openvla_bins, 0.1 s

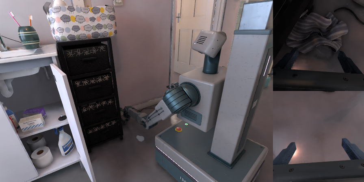R 362 117 1556, -9 79 60, 80 -30 52, 110. L -134 329 1504, -28 73 62, 61 -37 70, 95. Camera 967, -6 -90 -42

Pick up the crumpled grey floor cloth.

128 128 128 128 128 128 255 128 128 128 128 128 128 218
